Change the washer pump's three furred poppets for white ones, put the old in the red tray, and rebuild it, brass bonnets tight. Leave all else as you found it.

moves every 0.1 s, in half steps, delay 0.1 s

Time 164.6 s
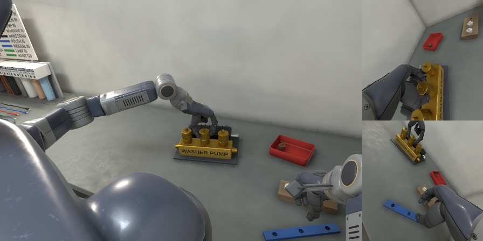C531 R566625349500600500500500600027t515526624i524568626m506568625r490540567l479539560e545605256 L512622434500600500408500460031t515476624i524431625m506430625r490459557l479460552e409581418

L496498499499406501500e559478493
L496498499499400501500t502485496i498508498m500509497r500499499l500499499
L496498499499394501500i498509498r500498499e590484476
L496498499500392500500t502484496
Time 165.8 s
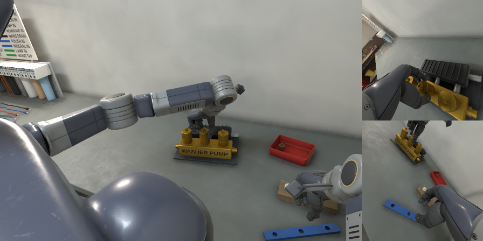C531 R566625349500600500499500600027t515526624i524568626m506568625r490540567l479539560e545605256 L512622434500600500556500417034t516478624i525429625m506429625r490457556l478458551e449575402

L497500500499600499500i500497500m500497500e406506554
L497498500500606500500
L497498497500606500500r500501502l500501501e403506537
L497500497499604499500t499501500i500499500m500499500r500502506l501502505
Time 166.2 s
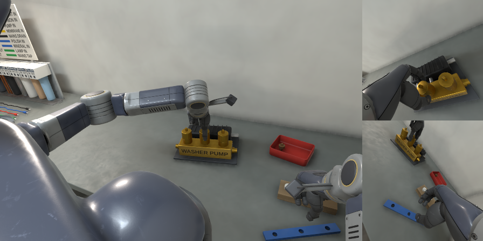C531 R566625349500600500500500600027t515526624i524568626m506568625r490540567l479539560e545605256 L511622434499600500486500401041t516481624i524426625m506425625r490457556l478458551e429576414

L496498499499600499500r500501505l500502504e423514517
L497498500500594497500r500501503l501502504e439504511
L499498501500588497500r500500502l501502503
L497498503499584499500r500500502
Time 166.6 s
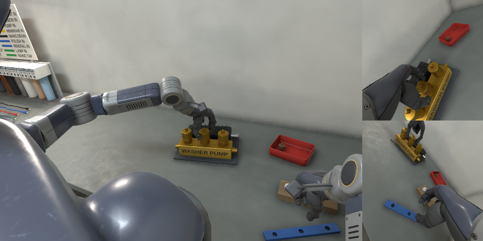C531 R566625349500600500500500600027t515526624i524568626m506568625r490540567l479539560e545605256 L511622433499600500421500439043t515482624i524425625m506424625r490459561l478461555e412578418

L499498501499582499500r500500502l500500502
L499498501501582499500r500500502e518514495
L497500500501582499500t500499500i500502500m500502500r500501503l500499502
L497498500500584500500t500495500i500505500m500505500
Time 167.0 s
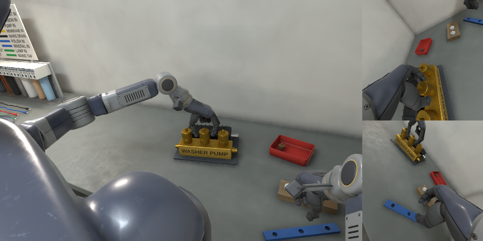C531 R566625349500600500500500600027t515526624i524568626m506568625r490540567l479539560e545605256 L512622434500600500400500498043t515482624i524425625m506424625r490459564l479462558e411582418

L497500497500586500500i500505500m500505500
L497500497501576499500t500496500i500505500m500505500
L497498497501544499500t500496500m500501500
L497498500500502500500t500491498i499504499m500504498r500500499l500500499
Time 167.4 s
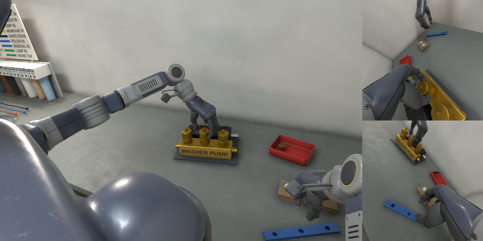C531 R566625349500600500500500600027t515526624i524568626m506568625r490540567l479539560e545605256 L511622434500600500417500556034t516478624i524430625m506429626r490460566l479461560e425580415

L496498502501458501500t500478494i499509497m500510496r500500497l500500498e455508512
L497498500501426501500t501471490i498513496m499513495l501500497
L497496500501416499500t501475492i498511497m499512496r500500497
L497496500500416497500t502476493i498512497m499513496r500500497l501499497e444492512
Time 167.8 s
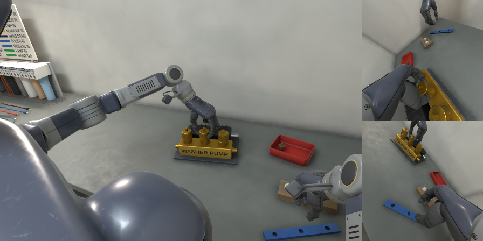C531 R566625349500600500499500600027t515526624i524568626m506568625r490540567l479539560e545605256 L511622434499600500406499534030t515476624i524432625m506430625r490460564l479461558e418582417

L497496500499418499500t502478494i499512497m500512496r500500497
L497496500500418500500t501480494i499511497r500500497l500500498e487486505
L497498500500416500500t501483496i499509498m500510497r500500497l500500498
L496498499499414499500t501486497i499507499m500508498l500500498
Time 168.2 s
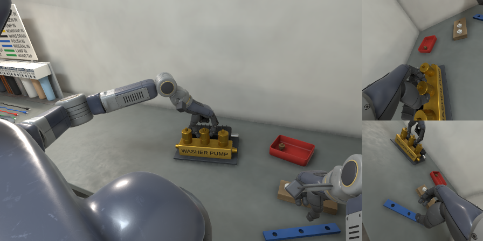C531 R566625349500600500500500600027t515526624i524568626m506568625r490540567l479539560e545605256 L512622434500600500404500472030t515476624i524432625m506430625r491460560l479460554e409580419

L496498499500410500500t501487497m500507498r499499498l500499498
L496498499499406501500t501490498i499506499e563478492
L496498499499398501500t501491498m499506498l500499499
L496498499500394500500t500492498r500499499l500499499
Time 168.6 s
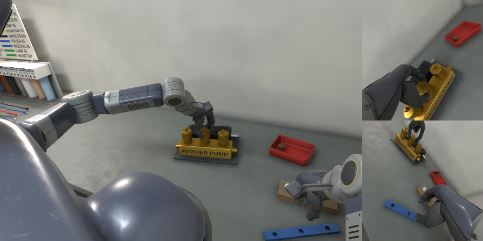C531 R566625349500600500500500600027t515526624i524568626m506568625r490540567l479539560e545605256 L512622434500600500443500418031t515476624i524431626m507429625r490459557l479459552e417576418

L496498499500392500500i499505498m499507498e604490461
L496500499499394501500t500491498i499506498m500507498r500499499
L494498497499400501500t501488498m500508498r500498499
L494498497499410501500t501487497i499506499m500507498r500499500
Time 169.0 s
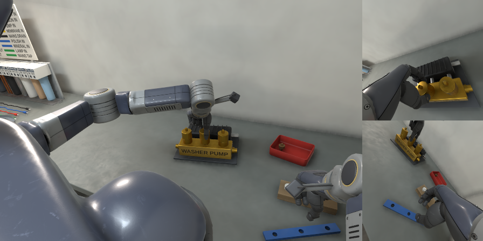C531 R566625349500600500500500600027t515526624i524568626m506568625r490540567l479539560e545605256 L512622434501600500520500402031t515477624i524432625m506430625r490459556l478458551e438574410

L494500494499442501500t500495499i500503499m500503499
Lt500501500i500499500m500499500r500501500
L496498496500526500500t499502500i500498500m500498500r500501500e481498517
L494498497500566500500t499504500i499497500m499497500
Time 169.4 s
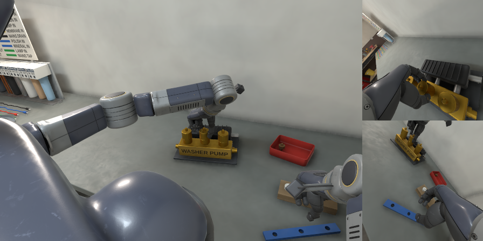C531 R566625349500600500499500600027t515526624i524568626m506568625r490540567l479539560e545605256 L512622434500600500561500421033t516477624i524431625m507429625r490458556l478458551e450574401

L496500499499590499500t499505500i500497500m500496500e415500557
L499500499499600499500m500497500
L497500497500606500500t500502500i500498500r500501502l500501501
L497500497500608500500i500498500r500501504l500501504e402508536
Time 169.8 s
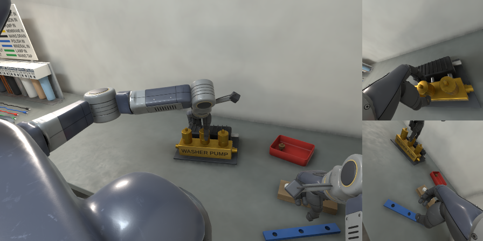C531 R565625349500600500500500600027t515526624i524568626m506568625r490540567l479539560e545605256 L512622434500600500503500400041t515482624i524427625m506425626r490459556l478458551e433574412

L496498499499604499500l500501503
L497496500499598499500r500500506l501501505e424510516
L497498500499592499500e444502510
L499498501500586497500r500500504l501501504
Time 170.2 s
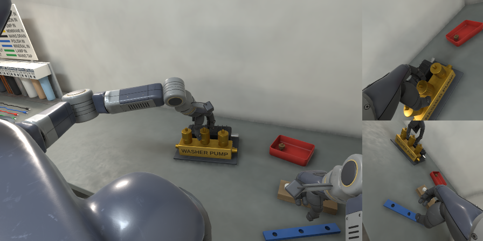C531 R566625349500600500499500600027t515526624i524568626m506568625r490540567l479539560e545605256 L511622433499600500430499428043t515482624i524425625m506425625r490460561l478460555e414576418

L499498501500582497500l500500502
L499498501500580500500r500500502
L499498501500580500500l500500501
L497500500500582500500t500497500i500502500m500503500
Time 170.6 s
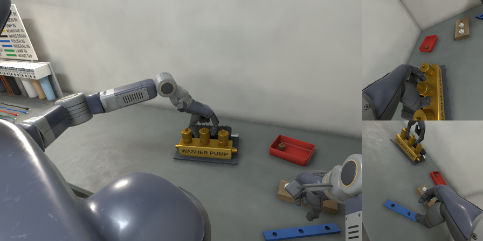C531 R566625349500600500500500600027t515526624i524568626m506568625r490540567l479539560e545605256 L511622434499600500400499492043t515483624i524425625m506425625r490460566l479461559e411581418

L497500500501584499500t500495500i500505500m500505500e556498490
L497500500501586499500t500495500m500505500
L499498499501572499500t500496500i500505500m500505500
L498498496500540500500t500499500m500501500
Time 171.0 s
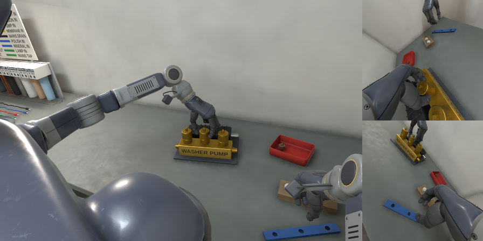C531 R566625349500600500500500600027t515526624i524568626m506568625r490540567l479539560e545605256 L511622434500600500411500546035t515479624i524429625m506429626r490460566l479461560e421580416

Lt500489498i499504499m500504498r500500499l500500499
Lt501475493i498509497m500510496r500500497l500500497
Lt502469490i498513496m500513495l501500497
L497498500500486500500t502474492i499511497m500512496r500500497
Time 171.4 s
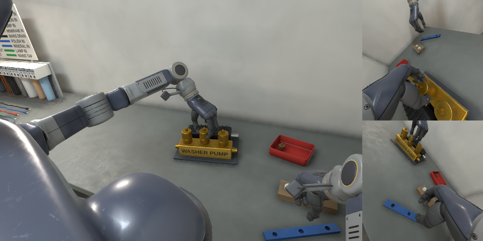C531 R566625349500600500499500600027t515526624i524568626m506568625r490540567l479539560e545605256 L511622434500600500421500561031t516477624i524431625m506431625r490460565l479461558e427578414

L497498500500452500500i499512497m499513496r500500497l501499498
L496498499501424499500t501477493i498511497m499512496l500500498e420514520
L497496497501416499500t501479495i498509498m500510497r500500497l500500498
L499496499499416499500t501482495i498508498m500509497l500500498
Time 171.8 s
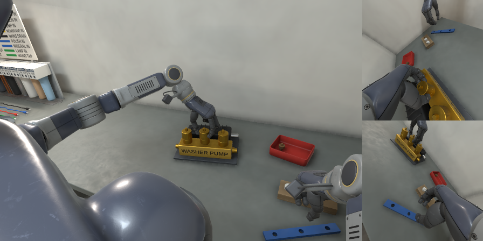C531 R566625349500600500499500600027t515526624i524568626m506568625r490540567l479539560e545605256 L511622434500600500405500533030t516476624i524432625m506431625r490460561l479460555e417581417

L499498499499418499500t501485497i499507499m500508498r500500497l500499498
L497498497500418500500t501486497i499506499m500507498l500499498
L496498499500418500500t501487497r499499498l500499498
L496498499497414500500t501488498m500507498
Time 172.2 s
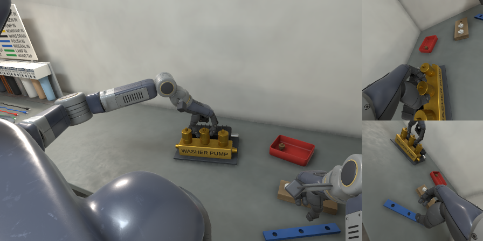C531 R566625349500600500500500600027t515526624i524568626m506568625r490540567l479539560e545605256 L512622434500600501407500463031t515477624i524431625m506430626r491460558l479459552e409576419

L496498499497408500500t502489498i499506499r500499499l500499499
L496498499499404501500r500499499
L496500499500398503500t502490498e584482481
L496500499499392501500r500499499
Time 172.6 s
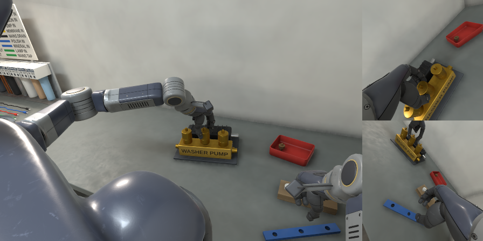C531 R566625349500600500500500600027t515526624i524568626m506568625r490540567l479539560e545605256 L512622434501600500444500417032t515477624i524431626m506430626r490459557l478458551e417574418

L496498499499390501500t501491498i499506499m500507498r500499499
L496500499499394501500i499505499m500506498e604496450
L496500496500402503500
L496500496499412501500t500492499i499503499m500504499
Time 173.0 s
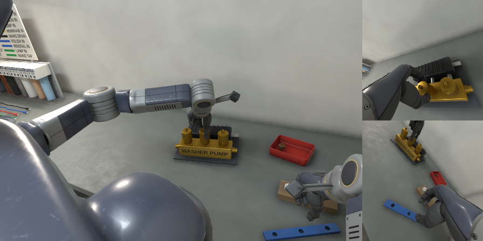C531 R566625349500600500500500600027t515526624i524568626m506568625r490540567l479539560e545605256 L512621434501600500522500402032t515477624i524431626m506431625r490458556l478458551e438572410

L496500496499444501500t500497500i500501500m500502500
L494500494499484501500t500501500i500499500m500499500
L496500496500530500500t500502500i500498500m500498500
L494500497500570500500t500504500i500498500m500498500e433500549
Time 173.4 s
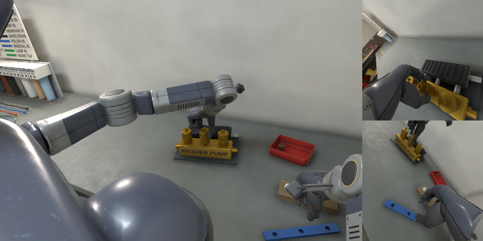C531 R566625349500600500499500600027t515526624i524568626m506568625r490540567l479539560e545605256 L512621434500600500560500420034t515478625i524429626m506429626r490458556l478458551e450572401

L496500499499592499500t500505500i500497500m500497500
L496498499499600499500t500503500i500496500m500496500r500502503l500500502
L499498499500604500500r500502506l500501503e403504543
L499498499500606500500r500501505l501502506
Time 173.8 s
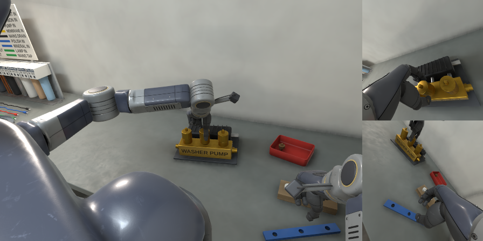C531 R566625349500600500500500600027t515526624i524568626m506568625r490540567l479539560e545605256 L511622434500600500500500400042t515482625i524426626m506425626r490458557l478458552e432573413

L496498499500604500500i499500500r500500503l500501504e413510524
L496498499499598499500r500500502l500500503e427508516
L497498500499592499500r500500502l500500502e444502510
L499498501499584499500r500500502
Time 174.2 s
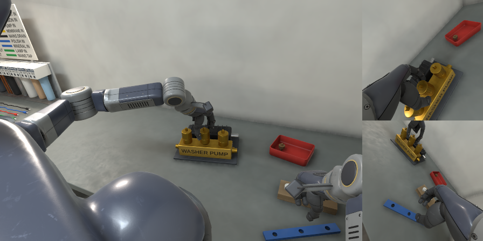C531 R566625349500600500500500600027t515526624i524568626m506568625r490540567l479539560e545605256 L511622433499600500429500430044t515483625i524424626m506424626r490459562l478460557e413574419

L499498501499580499500r500500502
L499498501499580499500r500500502l500501501
L497498500500580497500
L499500499501582499500t500496500i500504500m500505500r500500501l501501501e539514491
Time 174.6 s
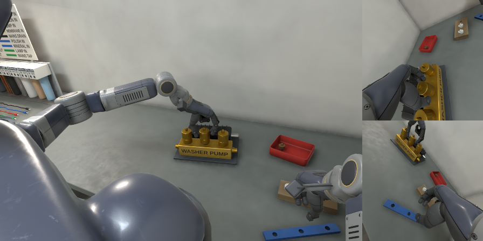C531 R566625349500600500500500600027t515526624i524568626m506568625r490540567l479539560e545606256 L511621434499600500401499485044t515483625i523424626m506424626r490460565l478460559e409578419

L497500500500584500500t500494500i500506500m500506500
L497500500500586500500i500506500m500506500
L499500499501570499500t500495500m500504500
L497498497501536499500t500491498i500506499m500505498r500500499l500500499
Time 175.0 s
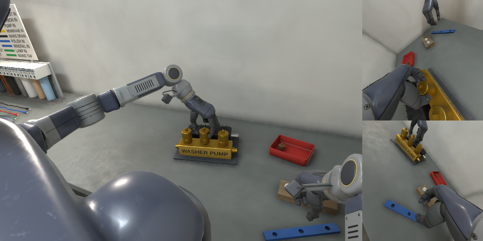C531 R566625349500600500500500600027t515526624i524568626m506568625r490540567l479539560e545605256 L511622434500600499412500547034t515478625i523429626m506429626r490460566l479461560e422579416

L496498499503494500500t501480494i499509497m500509496r500500497l500500498
L496498499501450501500t501478494i499509497m500509496l501500497e447510515
L496496499500424500500t501482495i499507498m500508497r500500497
L496496499499418499500t501484496r500500497l501500497
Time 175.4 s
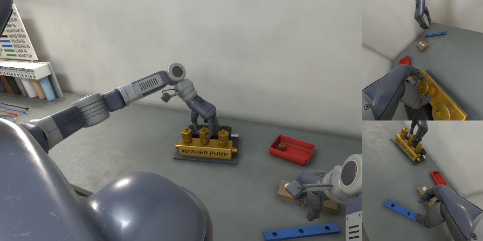C531 R566625349500600500500500600027t515526624i524568626m506568625r490540567l479539560e545605256 L512622434499600500411499546030t515477624i524432625m507431625r490460563l479461558e421579416

L497496500501418499500e451486511
L499496499501420499500t503485496r500500497l500500498
L497496497500420500500m499508497l500500498
L496496499500420500500i499507498r499499497l500499498
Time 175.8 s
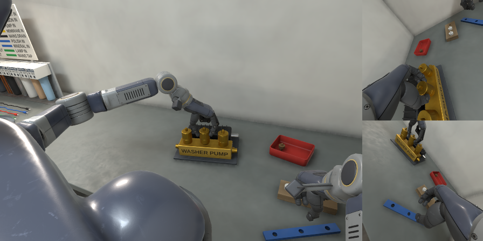C531 R566625349500600500500500600027t515526624i524568626m506568625r490540567l479539560e545605256 L512622434500600500401500486031t514476624i524432625m507430625r491460560l480461555e409578419

L499496499500418500500
L497496497500412500500
L497496497500406500500t502484496i498509498m500509497r500499499l500499499
L497496500500398500500t502483496m500510497e584486481
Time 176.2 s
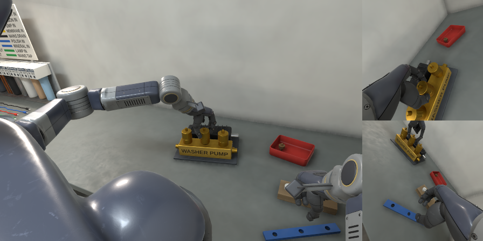C531 R566625349500600500500500600027t515526624i524568626m506568625r490540567l479539560e545605256 L512622434500600500429500430030t515475624i524431625m506429625r490459558l479460553e413572419

L496496499499392501500i498510498m500511497r500499499l500499499
L496496499499392501500m500510497r500499499l500499499e601492461
L496498499500394500500t502484496
L496498499501402501500t502485496i499509498m500509497r500499499
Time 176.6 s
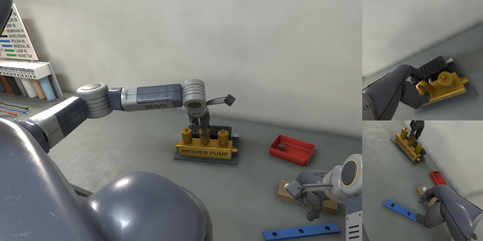C531 R566625349500600500500500600027t515526624i524568626m506568625r490540567l479539560e545605256 L512622434500600500500500400030t515476624i524431625m506430625r490458557l478459551e432570413

L494498497499410501500t501487497i499507498m500507498
L496498496499440501500t500495499i500503499m500503499
L496498496500480500500t499500500i500499500m500499500r500501500
L496498496500528500500t500502500i499498500m500498500e472494520
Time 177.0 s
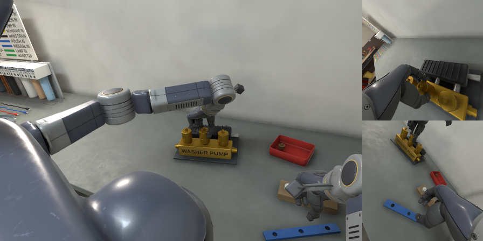C531 R566625349500600500500500600027t515526624i524568626m506568625r490540567l479539560e545605256 L512621434500600500560500420031t516476624i524431625m506430625r490457556l478458551e450571401

L494498497500568500500t500503500i499498500m500498500
L496498499499590499500t500504500i500497500m500497500
L497498500499600499500t499504500i500496500m500497500r500501502l500501503e405496553
L499500499500606500500r500501506
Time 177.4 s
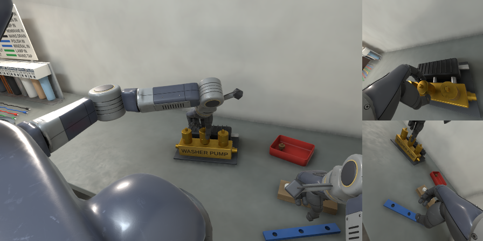C531 R566625349500600500499500600027t515526624i524568626m506568625r490540567l479539560e545606256 L511621434500600500522500403038t516479624i523427625m506427625r490458556l478458551e438571410

L499498499500606500500m500499500r500501505l501503504e406506534
L497498497499602499500l501501504
L496498499500596497500r500500502l500500503e423512517
L497500500500592497500r500500502l500500503e441508510
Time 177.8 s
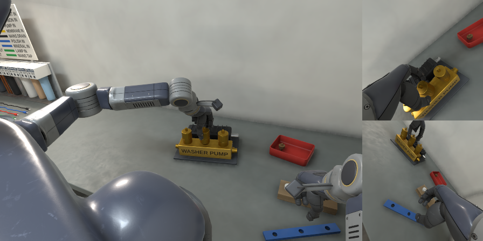C531 R566625349500600500499500600027t515526624i524568626m506568625r490540567l479539560e545605256 L511621433499600500445499416043t515482624i523424625m506425626r490460562l479461556e418572418

L499498501499586499500r500500502
L499498501499580499500r500500502
L499500501500578497500r500500502l500500501
L499498501501578499500r500500502
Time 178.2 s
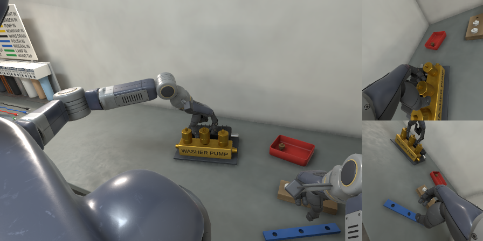C531 R566625349500600500499500600027t515526624i524568626m506568625r490540567l479539560e545605256 L511621433499600500405499468043t515482624i523424625m506425626r490460564l479461559e409575419

L497498500500580500500t500499500i500501500m500501500e539516494
L496500499500582500500t500495500i500505500m500505500
L497500500501584499500m500505500
L499500499501578499500t500496500i500505500m500505500
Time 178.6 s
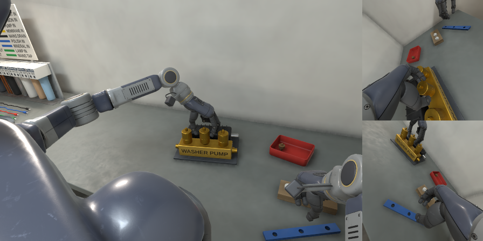C531 R566625349500600500500500600027t515526624i524568626m506568625r490540567l479539560e545606256 L511621434500600500404500528040t515481624i523426625m506426626r490460566l478461559e416579418

L498498496501546499500t500496500i500504500m500501500
Lt500492498i500504499m500504498r500500499
L497498500501502501500t501477494i499509497m500510496r500500497l501499498
Lt502468489i499513496m500514494
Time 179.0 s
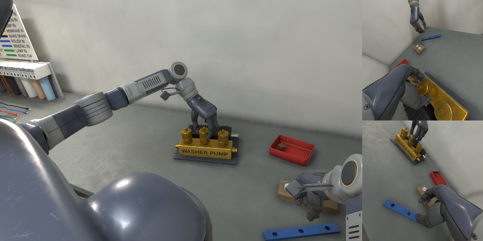C531 R566625349500600500499500600027t515526624i524568626m506568625r490540567l479539560e545605256 L512621433500600500421501561033t516479625i523431625m506430625r490460566l478461559e426578415

L497498500t502472491m500513496r500500497l501499497
L497498500501492499500t501473492r500500497
L497498500501460499500t500475493i498512497l500500498e452506515
L497498500500428500500t500477494i498510498m499511497r500500497l500500498
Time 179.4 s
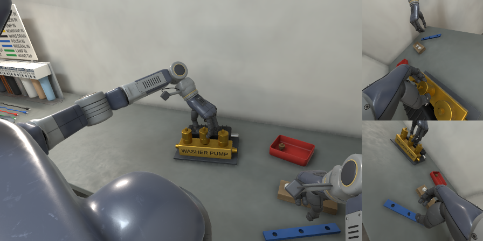C531 R566625349500600500499500600027t515526624i524568626m506568625r490540567l479539560e545605256 L511621434500600500419500559030t516476624i524432625m507431625r491460562l479460556e426578415

L497496500500418500500t500481495i498507498m499509497l500500498
L497498500500418500500t501485497i499506499m499507498r499500497l500499498e445490511
L497498500499420499500t501489498i499504499m500506498l500499498
L497498500499420499500t501491498i500503499m500505498r500499498l500499498
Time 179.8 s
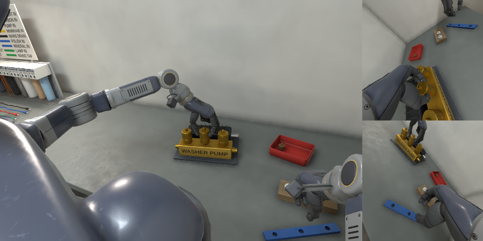C531 R566625349500600500500500600027t515526624i524568626m506568625r490540567l479539560e545605256 L512621433499600500400499505030t515477624i523432625m506431625r490460559l479459553e411578419

L497498500500420500500t501494499i500502500m500503499
L496498499500418500500m500504499r500498500
L496498499500414500500t501492498i499504499m500506498r499498500
L496498499500412500500t501491498i499506499m500507498
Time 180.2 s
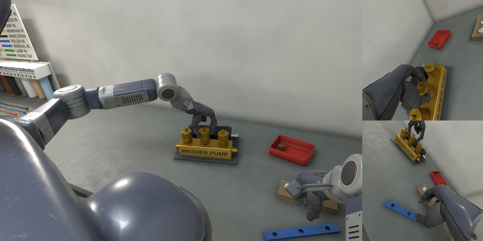C531 R566625349500600500500500600027t515526624i524568626m506568625r490540567l479539560e545605256 L512621434500600500415500447032t516477624i524430626m506429625r490459557l478458552e410572419

L496500499499404501500t501490498m499508498r500499499e576484484
L496498499499396501500t501487497i499508498m499509497
L496498499500392500500t501486497e600492465
L496500499500392500500t501487497
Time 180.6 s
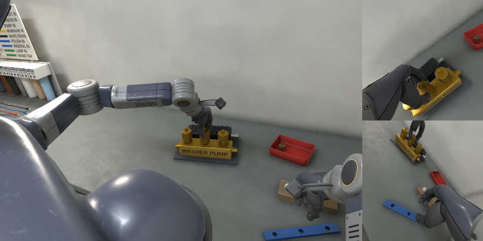C531 R566625349500600500499500600027t515526624i524568626m506568625r490540567l479539560e545605256 L512621434500600500472500404031t516476624i524431626m506430625r490457556l478458551e425569416

L494498497499398501500
L494498497499406501500l500500499e595504439
L494500497500426500500t500492499i499504499m500505499
L496500496500464500500t500499500i500501500m500501500l500500501
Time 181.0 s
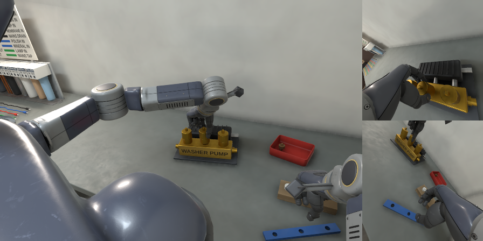C531 R566625349500600500499500600027t515526624i524568626m506568625r490540567l479539560e545605256 L512621434500600500548500412031t516476624i524432625m506431625r490457556l478458551e446569405

L496500496500508500500t500501500i500498500m500498500l500500501
L497500497499554499500t500502500i500497500m500497500
L497500500499582499500t500503500i500496500m500496500e423494554
L496498499500596500500t499504500i500496500m500496500r500501502l501500501
